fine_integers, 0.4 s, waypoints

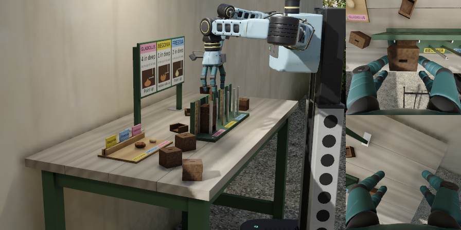R 352 -369 238, 26 0 -97, 0 -100 0, 74, tips 19 -45 131, 19 45 131, -19 45 131, -19 -45 131. L 381 278 189, -4 5 -100, -40 -92 -2, 51, tips 19 33 131, 19 -34 131, -19 -43 132, -19 43 132. Base. Camera 473 1998 498, 3 -97 -24, -100 -3 0
35193,-36923,23842,31109,13,4137,7433,1870,-4526,13098,1857,4526,13116,-1857,4549,13064,-1857,-4538,13133,38127,27771,18886,-30415,6259,819,5126,1891,3341,13050,1857,-3405,13114,-1857,-4317,13155,-1857,4307,13154,0,0,0

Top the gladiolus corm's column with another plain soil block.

35123,-36792,23899,31107,18,4145,7432,1869,-4552,13099,1857,4530,13110,-1857,4557,13057,-1857,-4530,13140,38211,26764,17492,-30520,6056,781,3698,1812,2719,12953,1857,-2214,12929,-1857,-4304,13155,-1857,4299,13152,18,-44,5
